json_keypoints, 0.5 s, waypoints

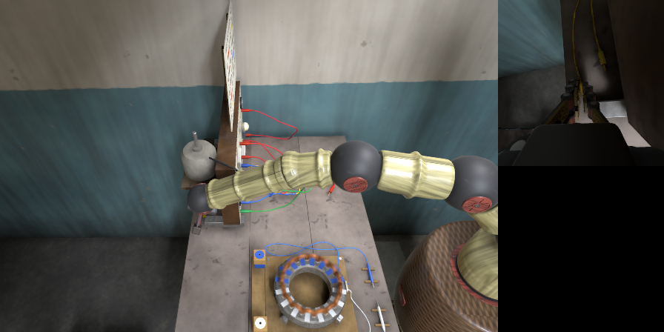R 861 -209 32, 20 -48 -85, -98 -3 -21, 4. Base. Camera 596 461 984, 10 -68 -73, -99 -11 -3
{"arm": {"points": [836.8, -150.9, 134.2, 872.5, -208.6, 34.5, 849.0, -209.4, 29.5]}, "base": [0.0, 0.0, 0.000]}

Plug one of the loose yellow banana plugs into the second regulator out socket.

{"arm": {"points": [835.5, -151.9, 135.3, 878.2, -209.4, 37.1, 841.1, -209.9, 28.7]}, "base": [0.4, 0.3, 0.000]}
